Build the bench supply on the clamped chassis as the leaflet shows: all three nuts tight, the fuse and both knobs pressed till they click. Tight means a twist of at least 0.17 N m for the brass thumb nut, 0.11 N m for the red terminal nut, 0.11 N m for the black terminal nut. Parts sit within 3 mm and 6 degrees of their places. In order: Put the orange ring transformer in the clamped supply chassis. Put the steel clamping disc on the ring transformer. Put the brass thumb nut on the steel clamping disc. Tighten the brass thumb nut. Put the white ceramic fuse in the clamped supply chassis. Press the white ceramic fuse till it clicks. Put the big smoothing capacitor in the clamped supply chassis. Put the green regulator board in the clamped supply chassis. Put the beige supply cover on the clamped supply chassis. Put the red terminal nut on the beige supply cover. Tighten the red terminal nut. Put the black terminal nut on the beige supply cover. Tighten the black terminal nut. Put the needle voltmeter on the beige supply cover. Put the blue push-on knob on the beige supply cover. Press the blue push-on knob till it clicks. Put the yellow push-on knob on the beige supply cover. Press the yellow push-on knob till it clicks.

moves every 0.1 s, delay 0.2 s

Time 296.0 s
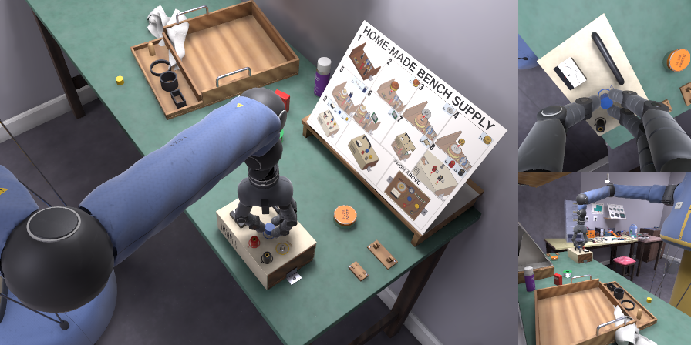C554 R502762407505600498600495501011t500482676i515515677m485515678e439639326

R498501501
R499500501
R498501500
R499501500
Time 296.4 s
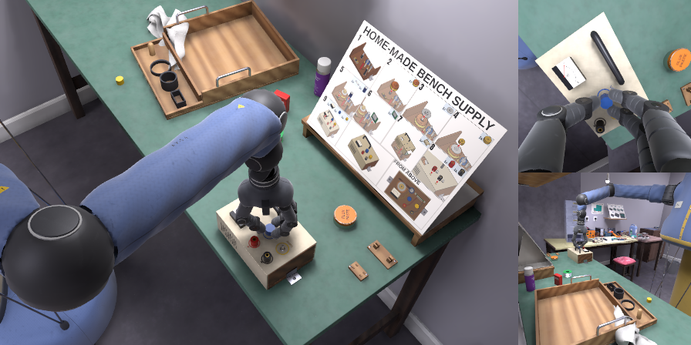C554 R502763407505600498600495501011t500482676i515515677m485515678e439639327

R498501501
hold
hold
R499499501
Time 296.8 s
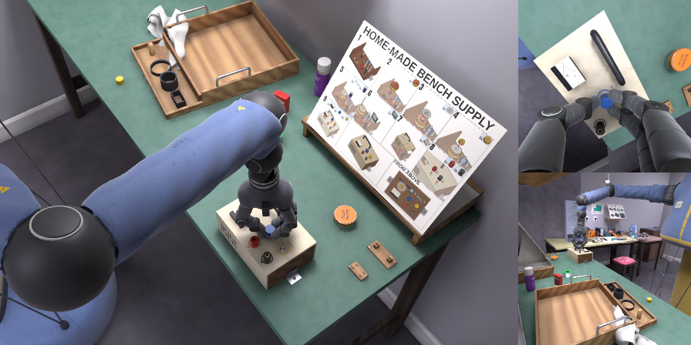C554 R502764407505600498600495501011t500482676i515515677m485515678e439640327

hold
Rt500506498i500495498m500493497
R499499500t500510497i500492498m500490496
R499500500t500511496i500492497
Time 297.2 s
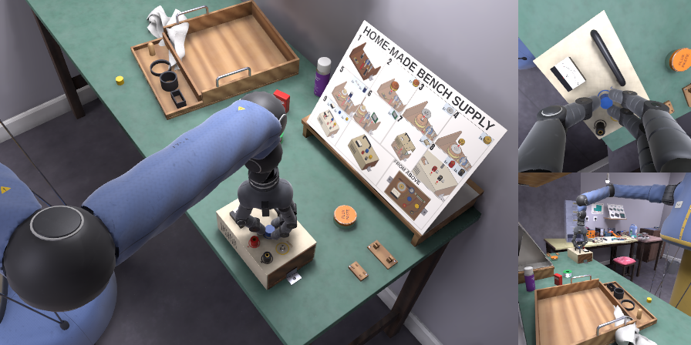C554 R502764407505600498600495501011t500482676i515515677m485515678e439640327

R499502501m500490496
R499504501t500512496i500492497m500490496
R499505501
R499507500
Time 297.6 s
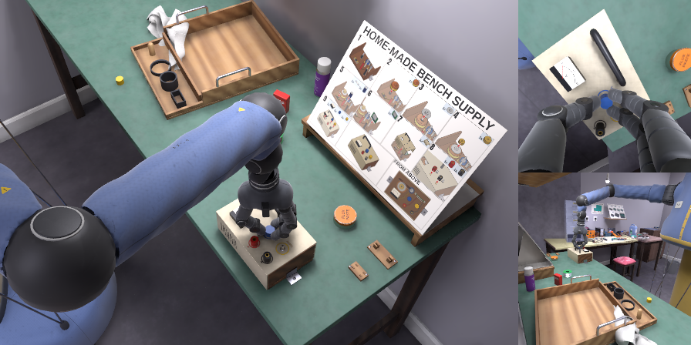C554 R502765407505600498600495501009t500483676i515514677m485514677e440640327

R499508500
hold
R499507500
hold
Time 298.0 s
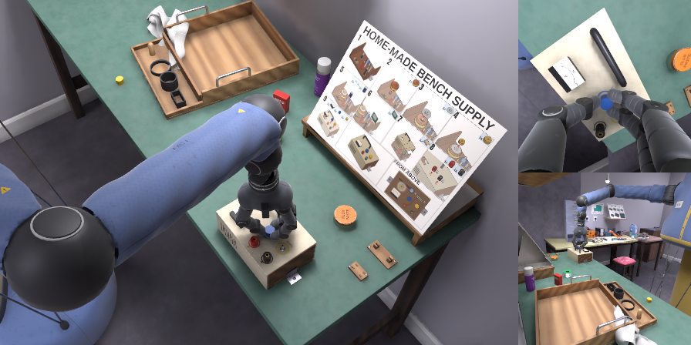C554 R502765407505600499600495501008t500483676i515514677m485513677e440641327

R499503501
R499499501
R499497501t500512495m500492497
R499495501
R498495501
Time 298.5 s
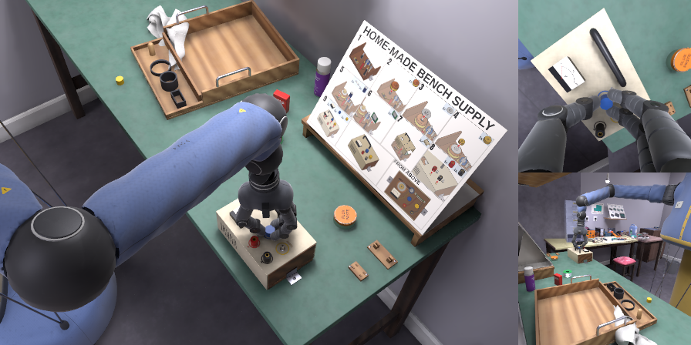C554 R502765407505600498600495501008t500483676i515514677m485513677e440641327

hold
hold
hold
R499499500
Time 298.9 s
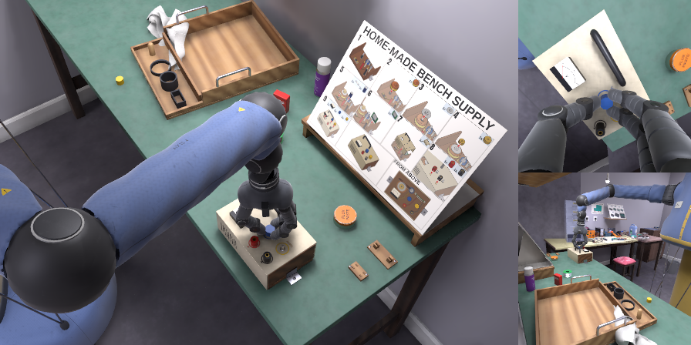C554 R502764407505600498600495501008t500483676i515514677m485514677e439640326

R499500500
R499502501
R499504501
R499506501
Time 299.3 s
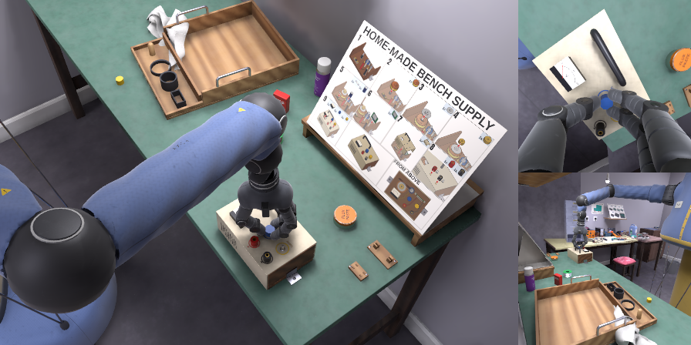C554 R502765407505600498600495501008t500483676i515514677m485514677e439640326

R499508500e501503501
R499509500
R499509500
hold
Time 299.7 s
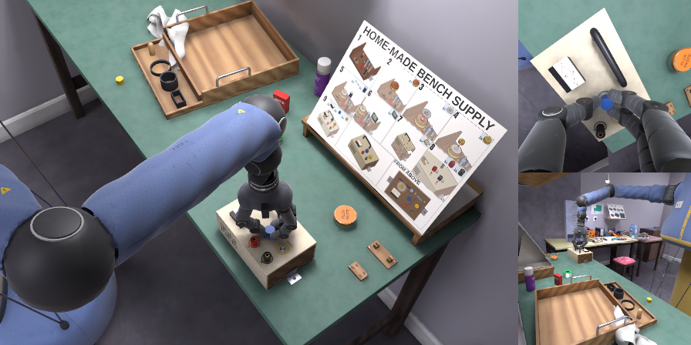C554 R502766407506600499600494501008t500484675i515514677m485514677e440641327

hold
R499504500
R499499500
R499496500
R499494501500500499500
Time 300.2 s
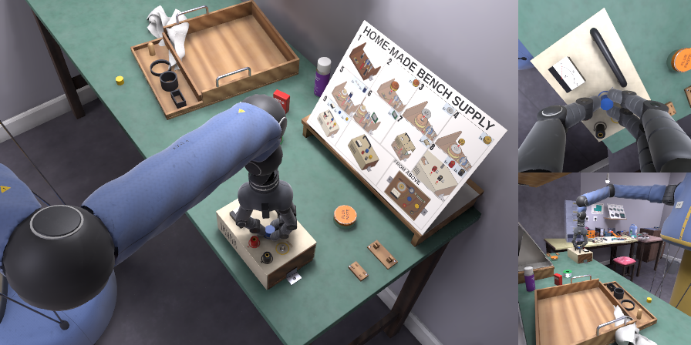C554 R502765407505600499600495501008t500483675i515514677m485514676e440641327

hold
hold
hold
hold
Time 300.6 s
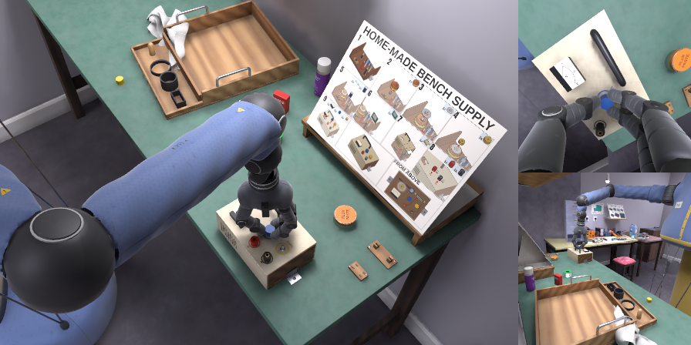C554 R502764407506600499600494501008t500483676i515514677m485514677e439640326

R499491501
R499486500
R499488500
hold
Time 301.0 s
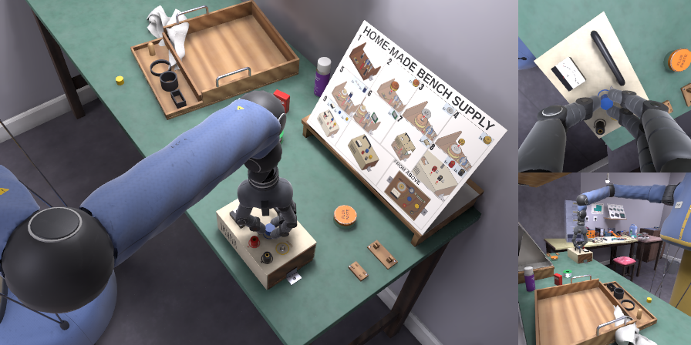C554 R502762407506600499600494501008t500483676i515514677m485514677e439640326

hold
hold
R498500501
R498502501
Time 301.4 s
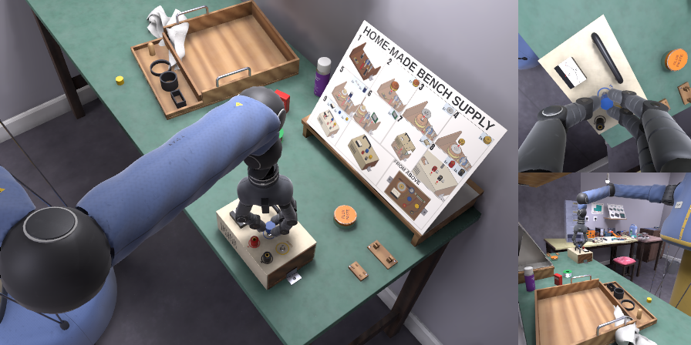C554 R502761407506600499600494501008t500483676i515514677m485514677e439639326

R498502501
R498502501
hold
R499500500
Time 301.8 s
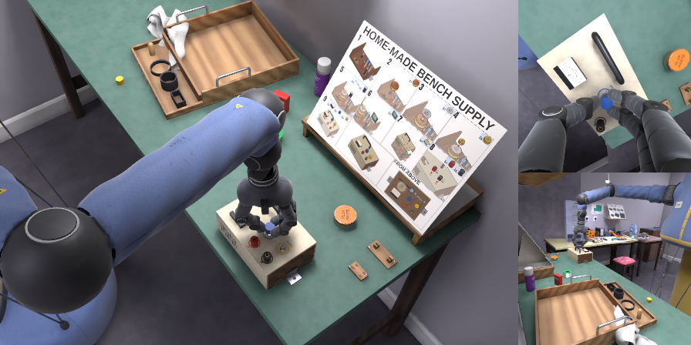C554 R502762407506600499600494501008t500483676i515514677m485514677e439639326

R499500500
R499501501
R499501501
R499501501
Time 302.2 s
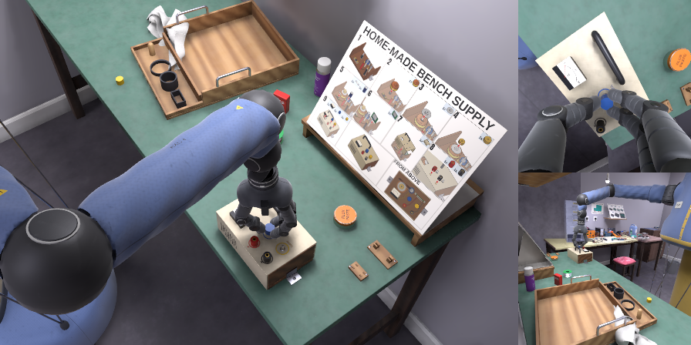C554 R502763407506600499600494501008t500483676i515514677m485514677e439640326

R498501500
R498501500
R499501501
R499501501
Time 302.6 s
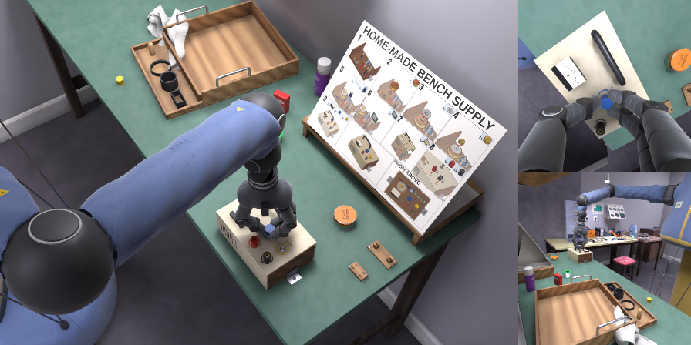C554 R502764407506600499600494501008t500483676i515514677m485514677e439640326

hold
hold
hold
R499499501t500514494i500490496m500490496
R499501501m500489496
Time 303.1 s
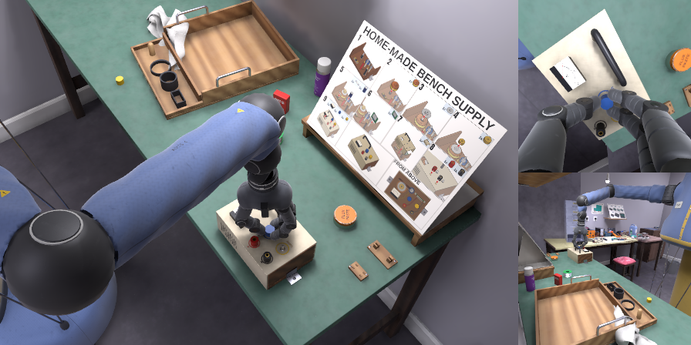C554 R502765407506600499600494501008t500483676i515514677m485514677e439641326

R499503501t500515494
R499504501
R499506501
R499508501
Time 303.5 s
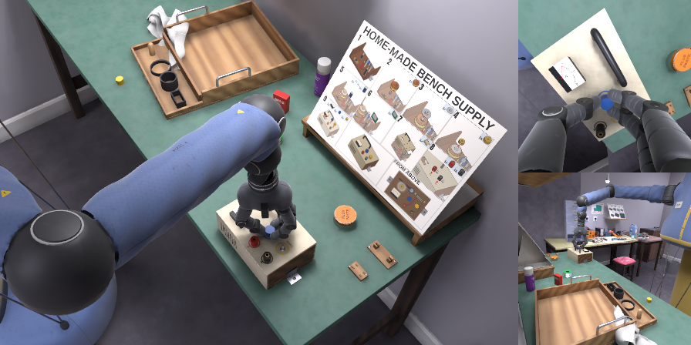C554 R502765407506600499600494501008t500484675i515514677m485514677e439641326

R499509500
hold
R499509500
hold
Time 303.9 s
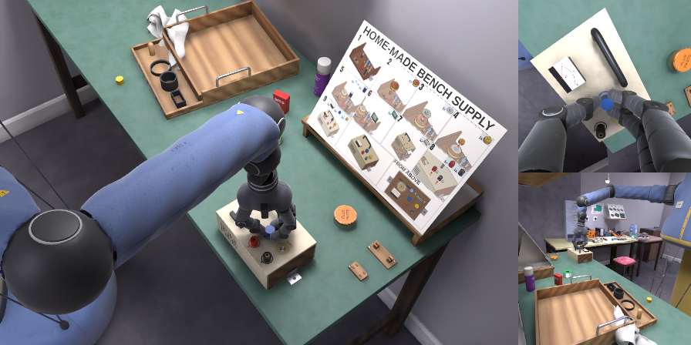C554 R502766407506600499600494501007t500484675i515514677m485514677e439642326

R499506500
R499503501
R499501501
R499501501
R499501501
hold
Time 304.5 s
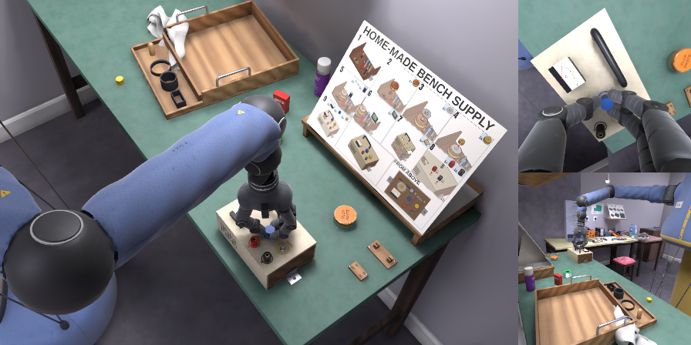C554 R502766407506600499600494501008t500484675i515514677m485514677e439642326

hold
R499499500
R499497500
hold
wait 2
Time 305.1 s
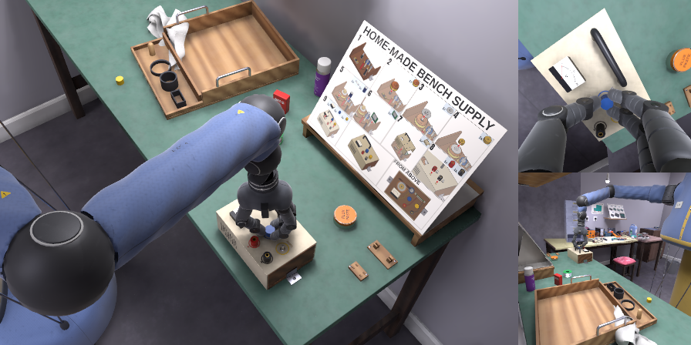C554 R502765407506600499600494501008t500484676i515514677m485514677e439642326

R499497501
hold
hold
hold
hold
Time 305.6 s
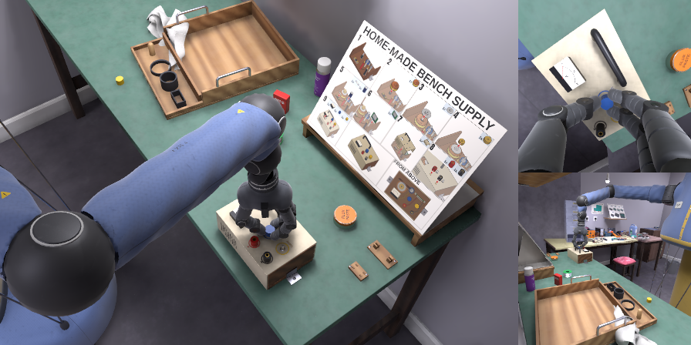C554 R502765407506600499600494501008t500484676i515514677m485514677e439641326

Rt500507497i500495498m500495498
Rt500501500i500499500m500499500
Rt500499500i500502500m500501500
R499498501t500498500i500503500m500503500
Rt500497500i500504500m500504500
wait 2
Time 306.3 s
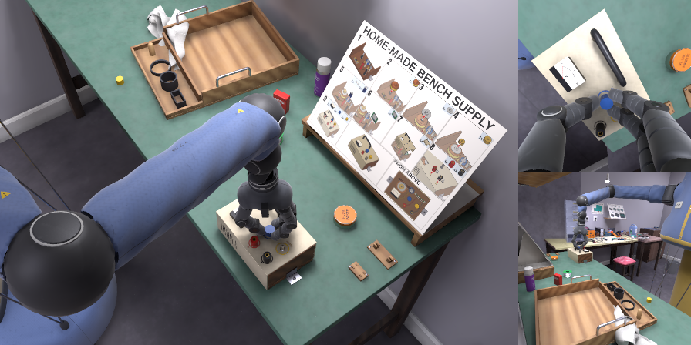C554 R502765407506600499600494501012t500482676i515516677m485515677e439641326

Rt500499500i500501500m500502500
R499497500t500499500i500502500m500502500
R499496500t500498500m500502500
R499493501500500502500i500502501
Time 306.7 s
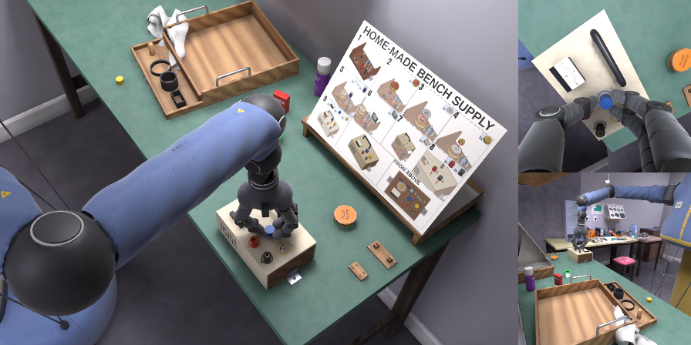C554 R502765407506600499600494501018t500479676i515519677m485520677e439641326

R499490501501500505500e503495505
R499488501501500505500m500501501
R499490501
R498493501
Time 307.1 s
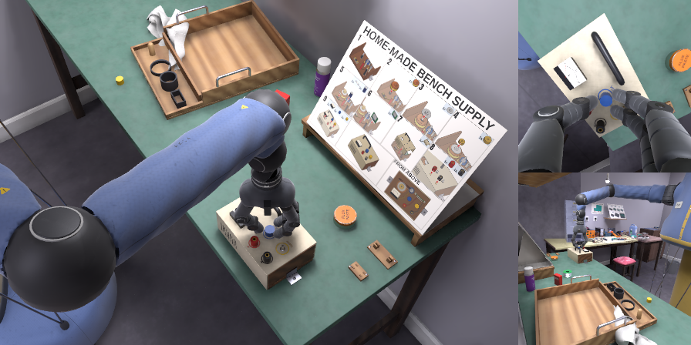C554 R502761407501600500600499501021t500477676i515521678m485521678e440639327

hold
hold
hold
Rt500504501i500495500m500494500
hold
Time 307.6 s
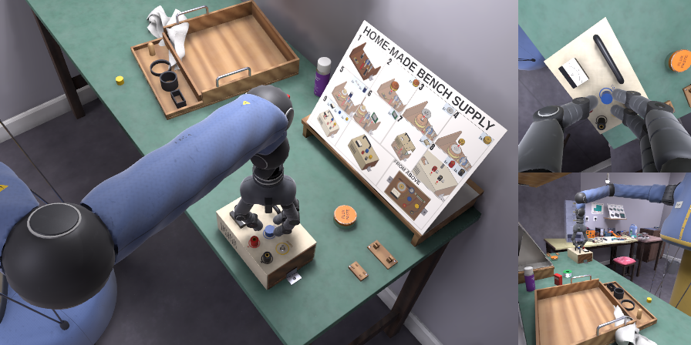C554 R502760407500600500600500501022t500477676i515521678m485522678e439638327

Rt500505500i500495500m500494500
Rt500506500i500495500m500494500
Rt500506500i500495500m500494500
Rt500505500i500495500m500494500
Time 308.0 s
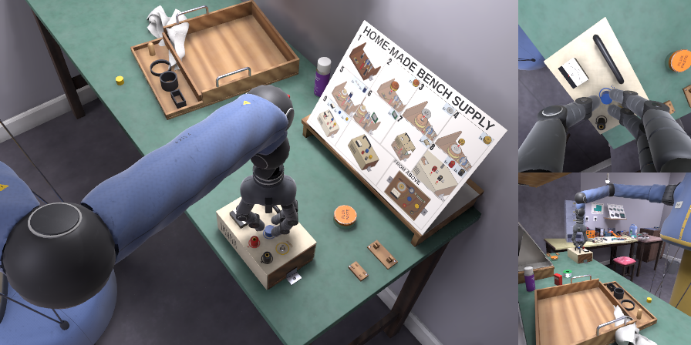C554 R502760407500600500600500501010t500483677i515516678m485515679e439639327

Rt500506500i500494500m500494500
Rt500505500i500494500
Rt500504499i500497499m500496499
Rt500512495i500491496m500490496
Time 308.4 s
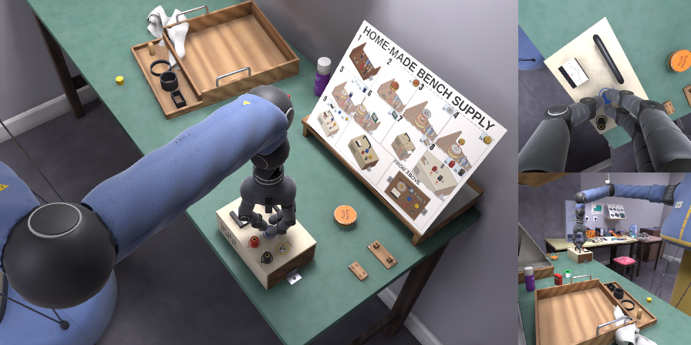C554 R502760407500600500600500501000t500490677i515509678m485508679e439639327

Rt500516492i500488494m500487494
R499500501t500523487i500482491m500481490
R499501501t500514492i500489495m500488494
R499502500t500509495i500493497m500492496
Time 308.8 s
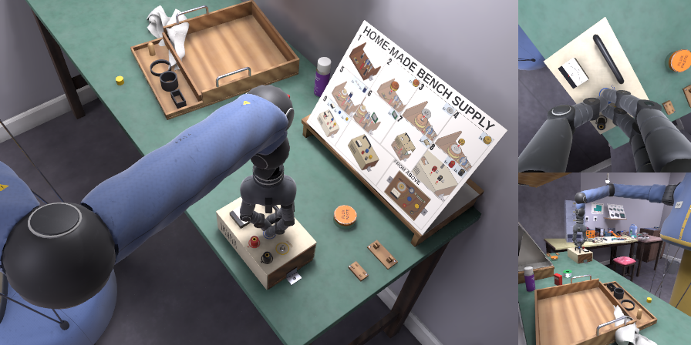C554 R502760407500600500600500501000t500495675i515505676m485505677e439639327

R499503500t500505498i500497499m500496498
R499504501t500507496i500495498m500494497
R499506501t500518490i500486493m500485493
R499508501t500524486i500482491m500481490
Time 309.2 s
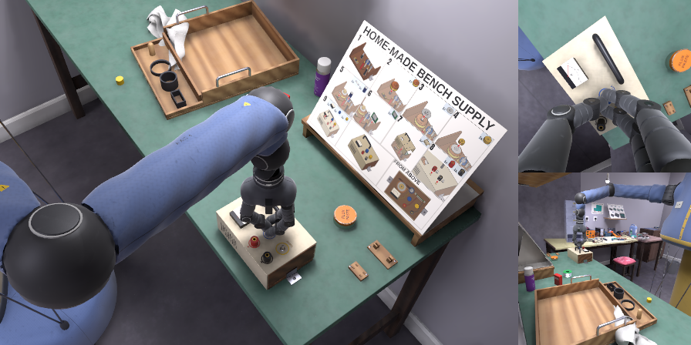C554 R502761407500600500600500501000t500495675i515505677m485504677e440639327

R499509500
R498510500
hold
R499510500
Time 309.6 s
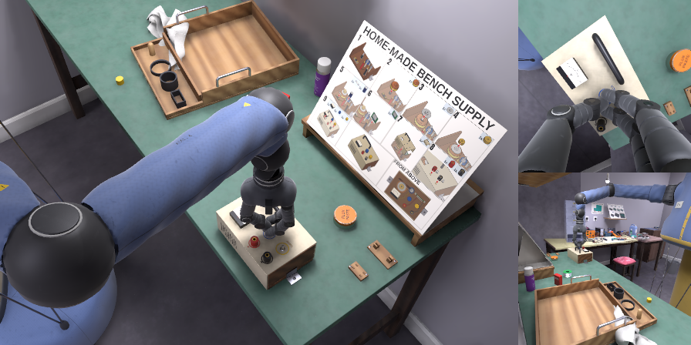C554 R502761407500600500600500501000t500496674i515503676m485503676e440640327

R499508500
R499504500
R499500500
R498497500
R498496501t500522487
